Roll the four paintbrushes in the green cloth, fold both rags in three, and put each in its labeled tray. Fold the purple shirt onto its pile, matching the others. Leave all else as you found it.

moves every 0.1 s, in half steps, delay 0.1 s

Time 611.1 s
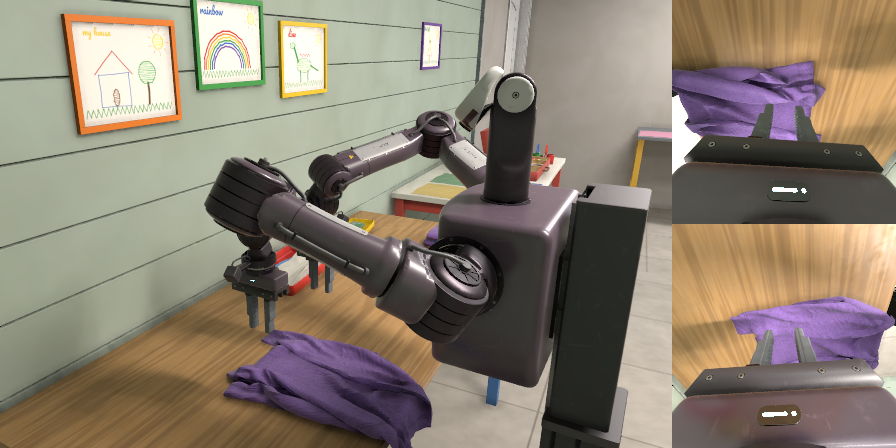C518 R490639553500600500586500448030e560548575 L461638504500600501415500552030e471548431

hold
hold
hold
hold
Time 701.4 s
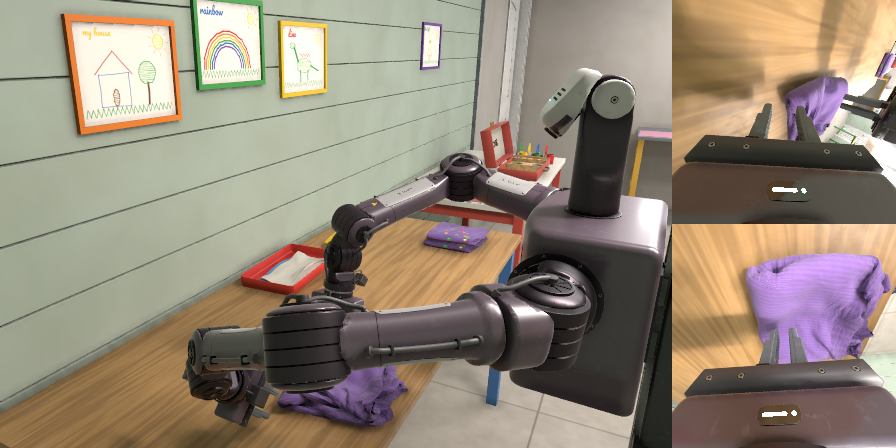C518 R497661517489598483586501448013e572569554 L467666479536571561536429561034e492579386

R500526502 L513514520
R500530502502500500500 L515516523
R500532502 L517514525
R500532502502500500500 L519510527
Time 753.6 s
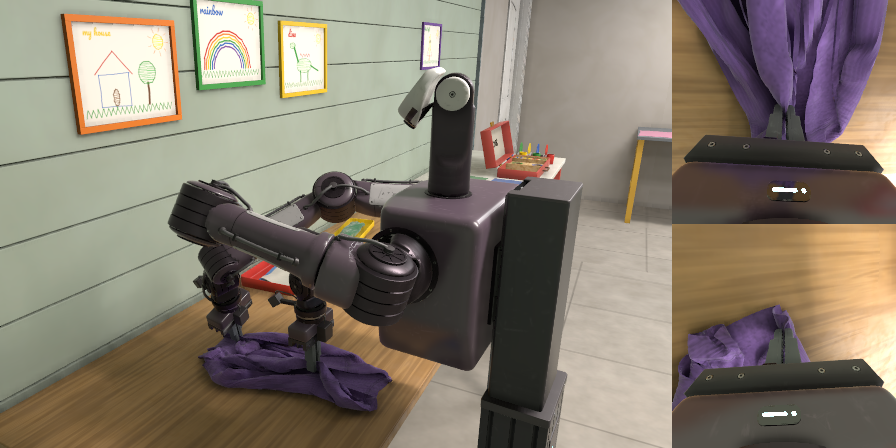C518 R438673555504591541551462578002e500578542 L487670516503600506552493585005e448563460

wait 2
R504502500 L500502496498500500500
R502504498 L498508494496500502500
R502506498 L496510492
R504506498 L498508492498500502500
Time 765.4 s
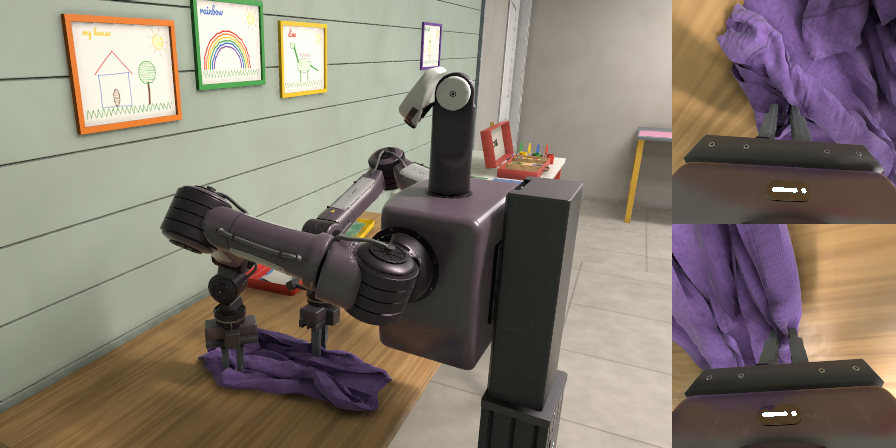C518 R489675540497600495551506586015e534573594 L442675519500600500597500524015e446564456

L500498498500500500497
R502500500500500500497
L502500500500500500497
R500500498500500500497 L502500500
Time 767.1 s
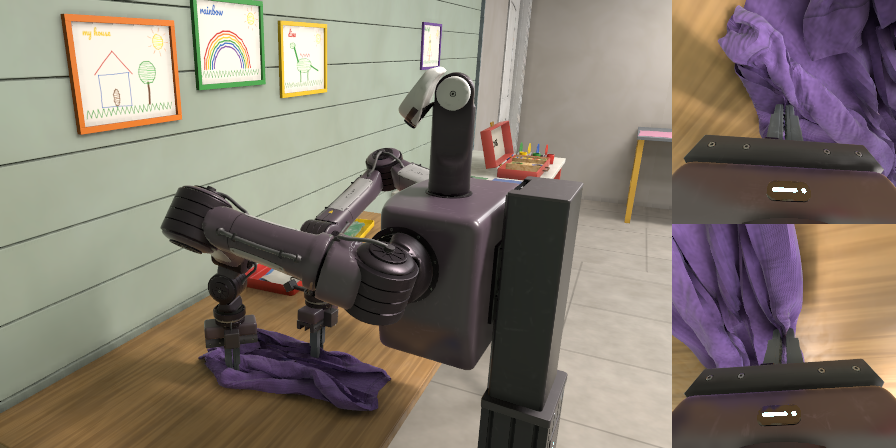C518 R488675537496600495551507586006e533573593 L442675519500600500597500524003e446564456

R500500496
hold
hold
R502500500
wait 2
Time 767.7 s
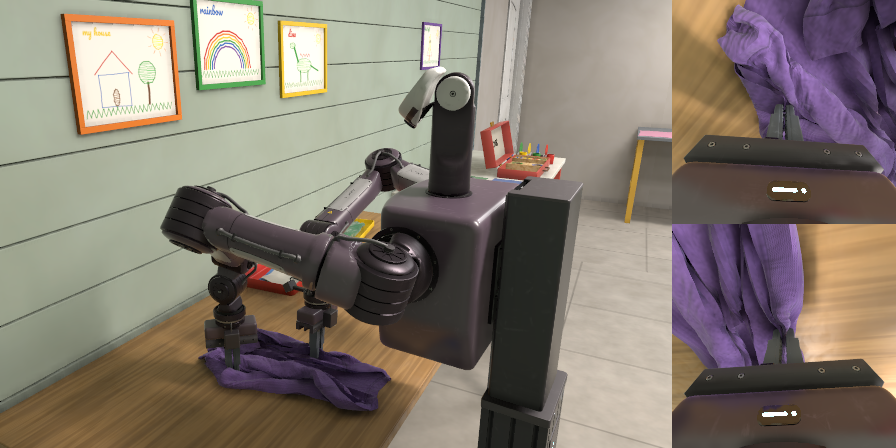C518 R488675537496600495551507586006e532573592 L442675519500600500597500524003e446564456

hold
R500494496504502498500 L500490500500494500490
R498490492508502496500 L498482502500486500500
R496486488510500494500 L496478504502484500500
R496486488512500494500 L494478504502486500500
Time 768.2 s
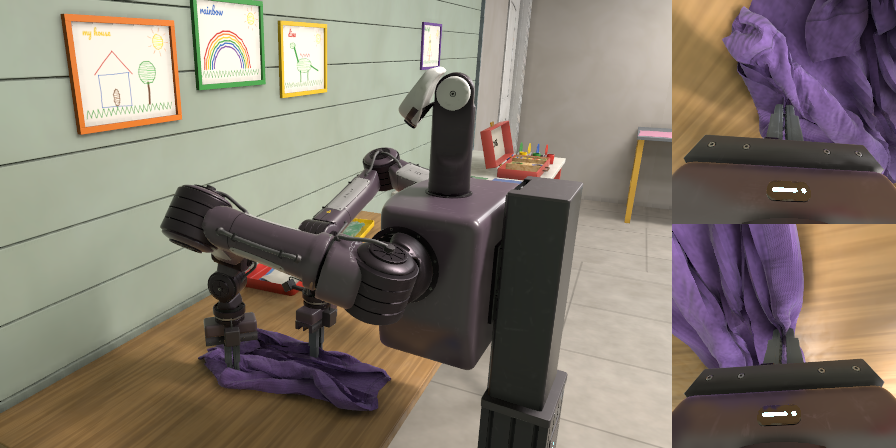C518 R488674537498600497552503585006e530573591 L442674519500600500596500529003e446564456

R496486490512500494500e465482467 L496478504500486500500
R496486492510500494500 L498480504500486500500
R498490494506500496500 L500488502500490502500
L500494500
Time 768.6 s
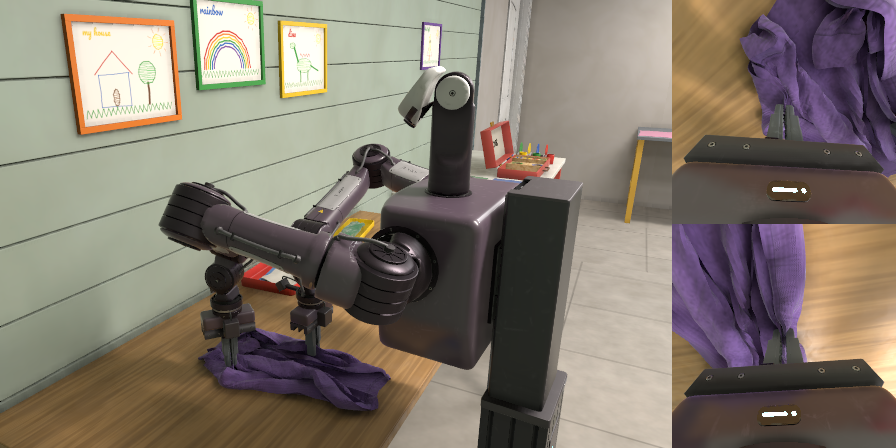C518 R486671534503600505552494585006e523569584 L440669520500600500592499539003e446562455

hold
hold
hold
hold
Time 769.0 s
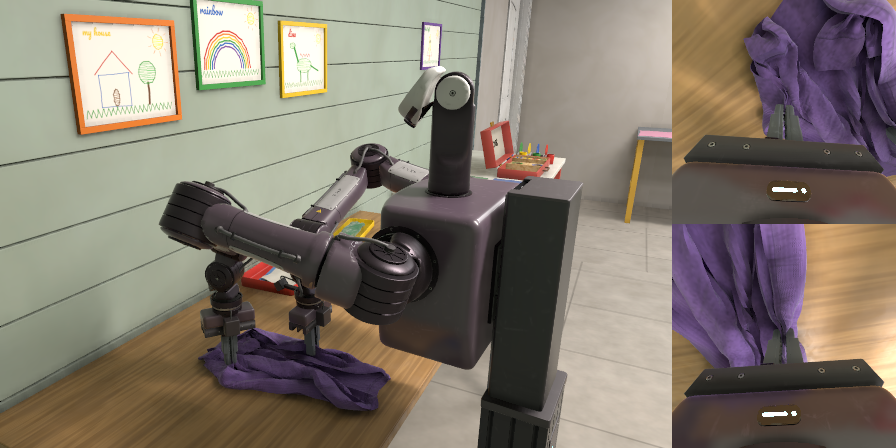C518 R486671534503600506552493585006e522569583 L440669520500600500591500540003e446562455

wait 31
R502500500502500500500 L500498502500496500500
L498496506500492500500
L498494508500490502500
L496492510500488504500
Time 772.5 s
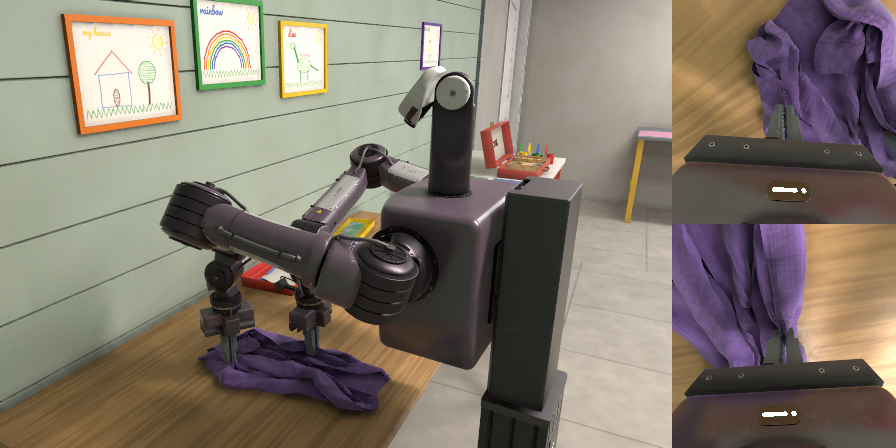C518 R486671534503600507552493585006e522569583 L440668521500600500590500544003e446563455

L496492510500486504500
R502500498502500498500 L496492510500486502500
L494492510500486502500
L494494510498486504500
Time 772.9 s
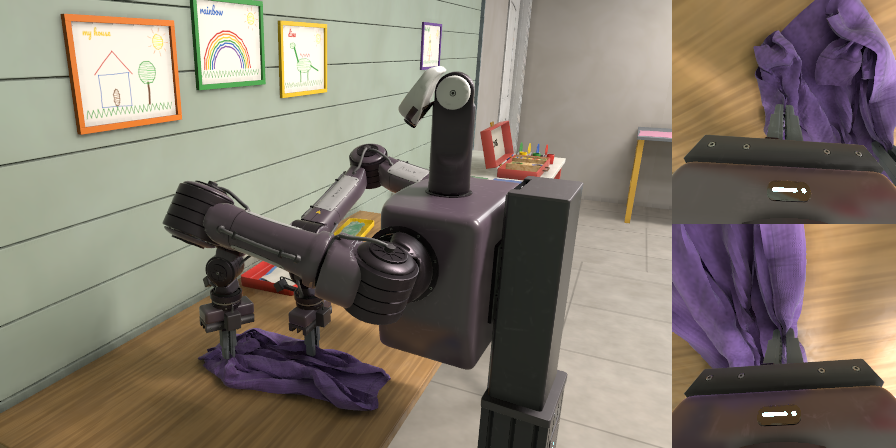C518 R486671534504600507551492585006e521569583 L438667524497600500585502553003e447563457

L496494510498486504500
R502500500502500500500e494488490 L496492512500486504500
Re494482488 L496492512500486504500
L496492510500486504500
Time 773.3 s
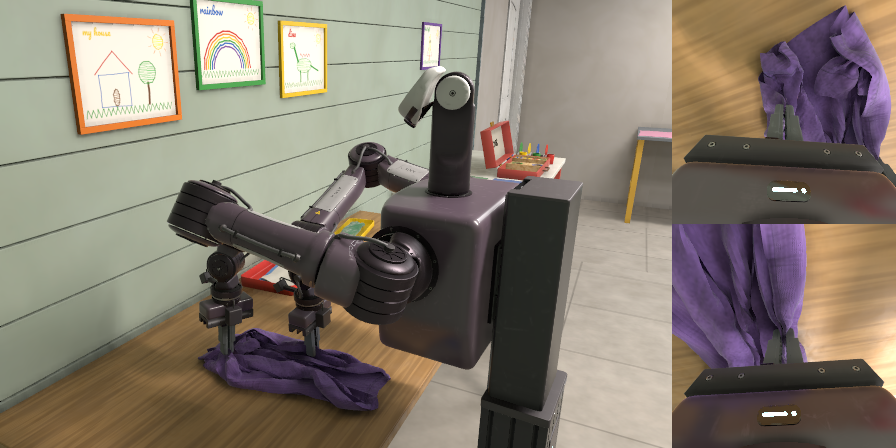C518 R486671534504600508552491585006e521568582 L437666527495600499579505561003e447563460

L496494508500486502500
Re494494492 L496494510500486502500
R500500498502500500500 L496496510500486504500
L496498508500486504500
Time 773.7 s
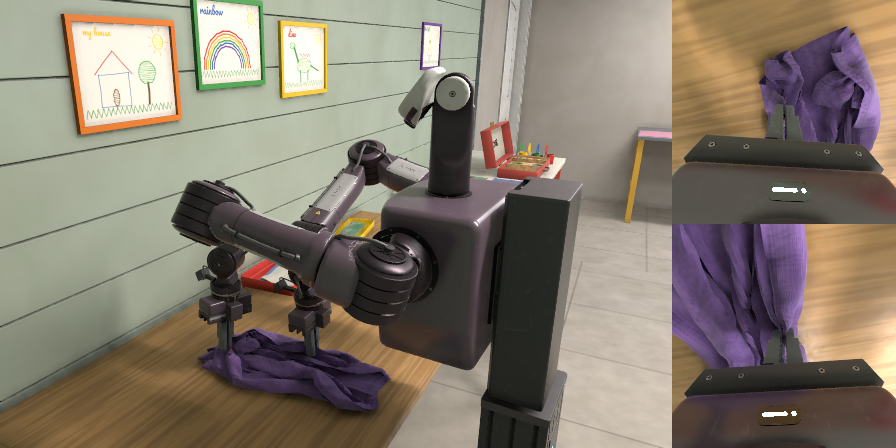C518 R486671534505600508552491585006e520566581 L436665529493600498572506569003e448564462

R502500498502500498500 L496500508500486504500
L498500510500486504500
L498500510500486504500
L496500508500486504500
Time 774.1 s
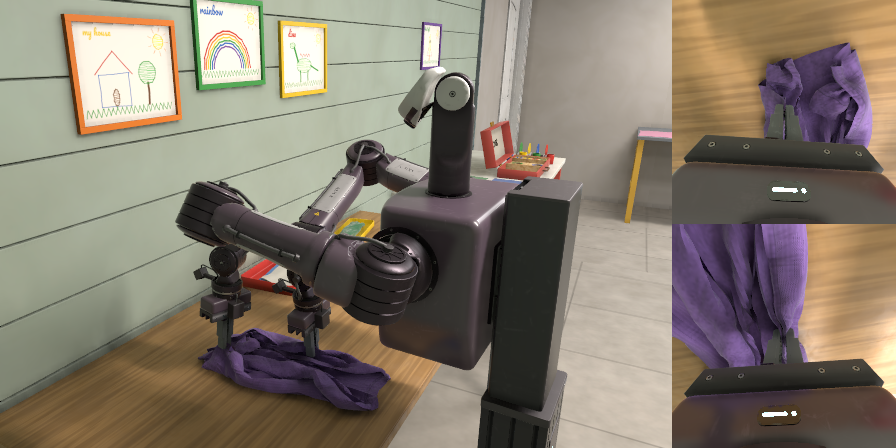C518 R486671534505599509551489585006e519566580 L435665531490600497564508577003e449565465

R502500500502500500500 L496500508500486504500
L498500508500486504500
L498502508500488504500
R500498498 L496502508502488504500
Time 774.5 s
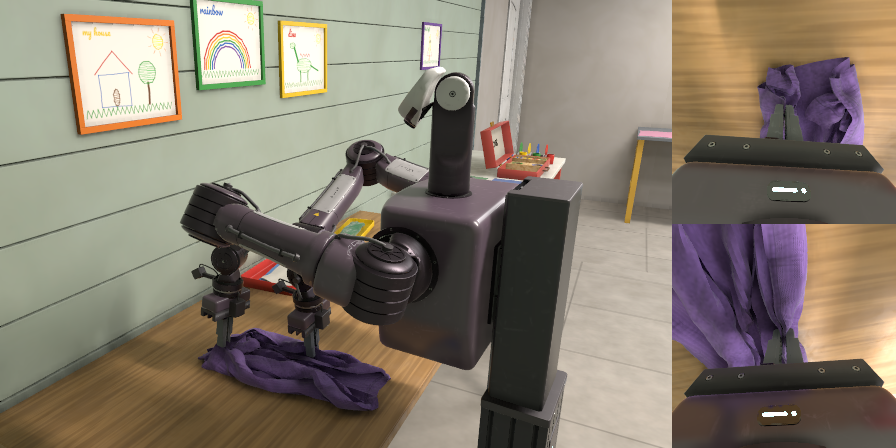C518 R486672534505599510551489585006e519566579 L434665533488599496555510583003e450566468

L496500508502486504500
R502500498502500498500 L496500508500486504500
R502500498 L498500508500486502500
L498502508500486502500
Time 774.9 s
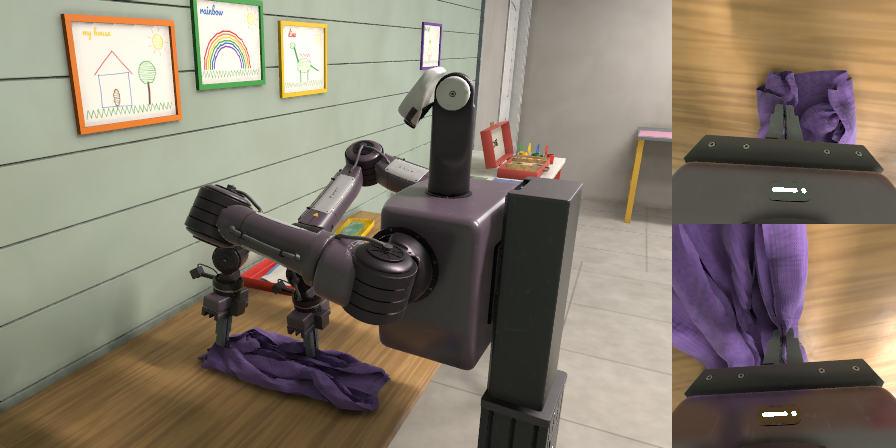C518 R486672534506599510551488585006e519566579 L433666535486599495546511588002e451567471

R502500498502500500500 L498502508500486504500
L498500508500486504500
L498502508500486504500
L496504508498486504500
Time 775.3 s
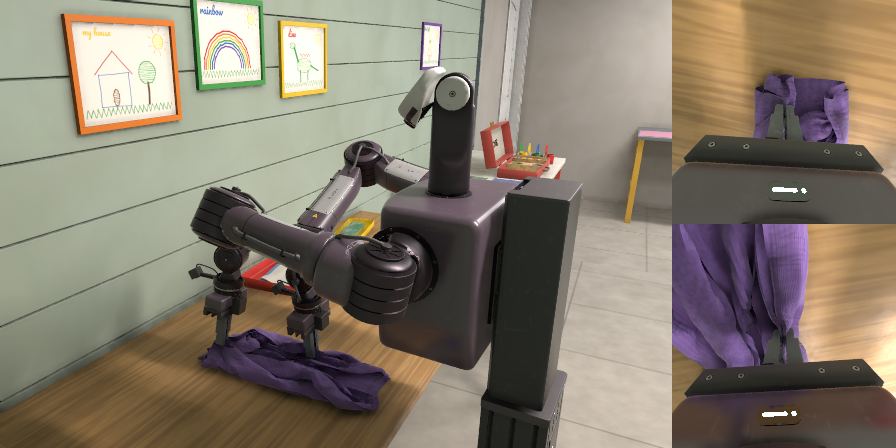C518 R486672534506599511551487585006e518567578 L432666537484599494536512592002e453569474

L496508508498488506500
R500500498502500500500 L498510508498488506500
L500508506496488504500
R502500498502500498500 L500506506496490504500
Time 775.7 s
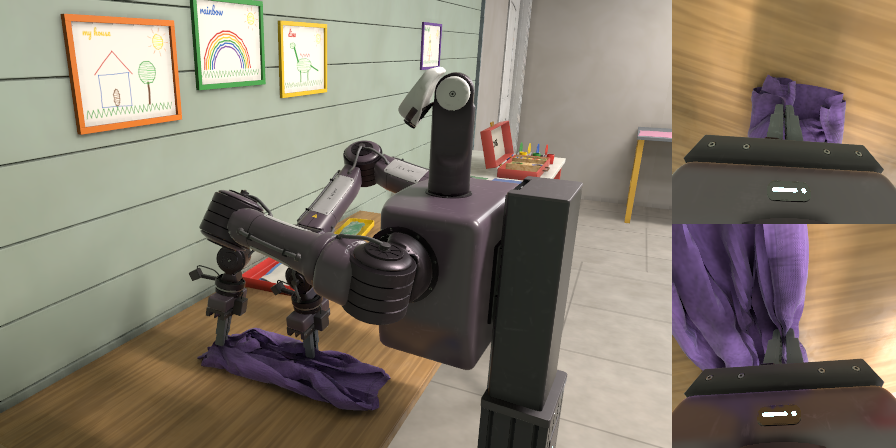C518 R486672533506599512551487585006e518567578 L431669540482598490527515595002e455572478

L500506504498492504500
L498504502500494502500
L500500500500496502500
hold
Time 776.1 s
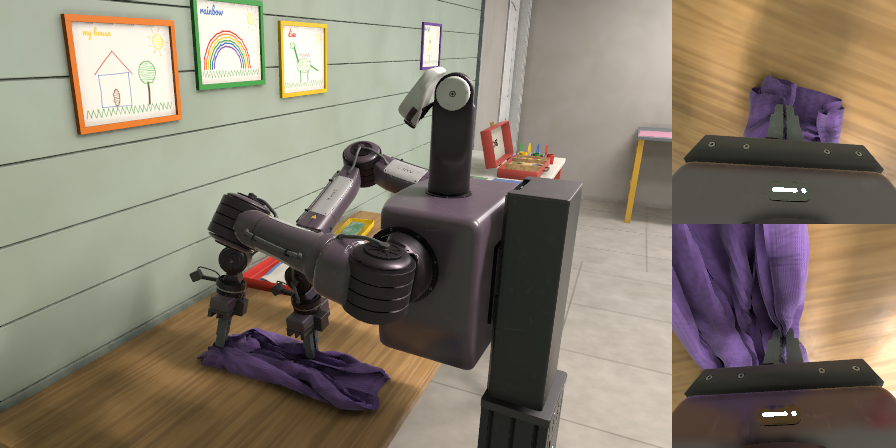C518 R486672533507599512551486585006e517567577 L430670541481597488521516596002e458574482

hold
hold
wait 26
R500500498 L500504500
R500504498 L498510500
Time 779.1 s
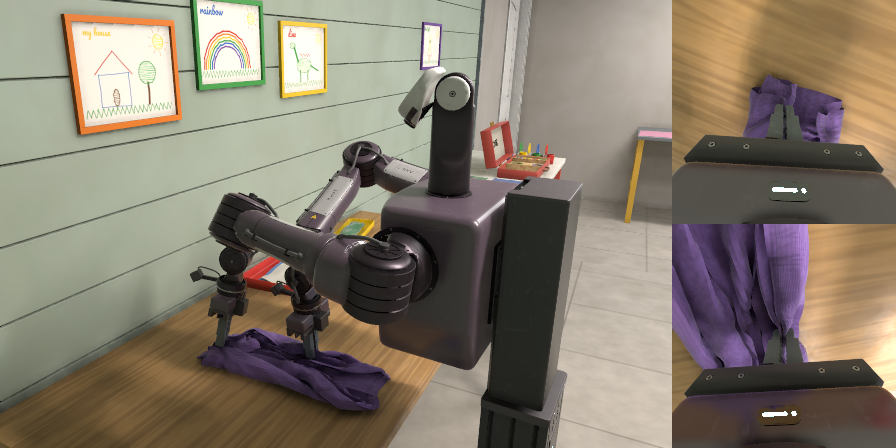C518 R486672533507599512551486585006e517567577 L430670541480597488521517596002e458574482

R502506500 L498512500
R502506500 L498510500
L500506500
hold
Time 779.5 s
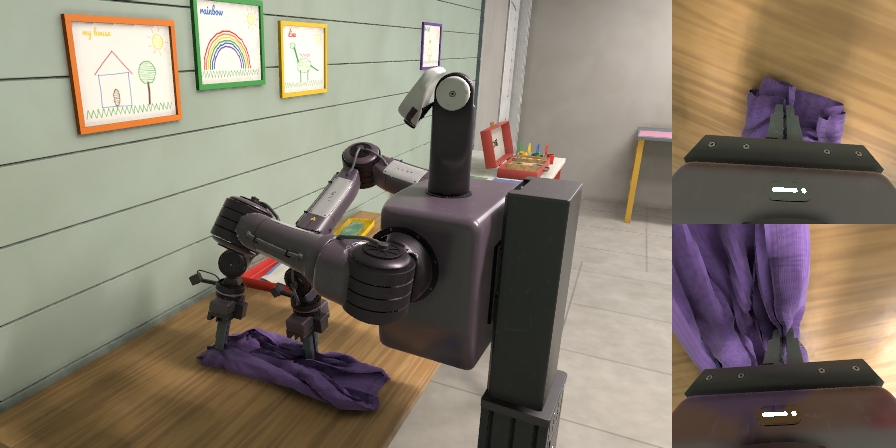C518 R486673534507599512551486585006e517567577 L430672541480597487521517596002e459576483

hold
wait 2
L500498496
hold
L500498498
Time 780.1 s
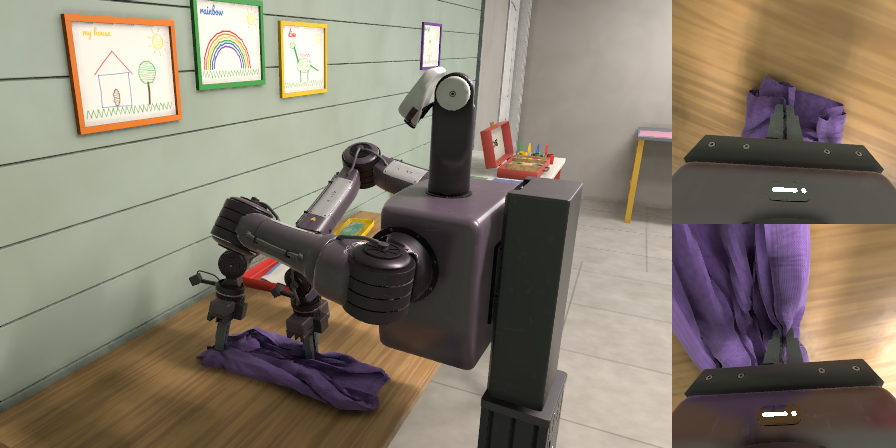C518 R486673534507599512551486585006e517567577 L430673541480597488521517596002e459576483

hold
hold
hold
R502500498500500500518 L502500498500500500511
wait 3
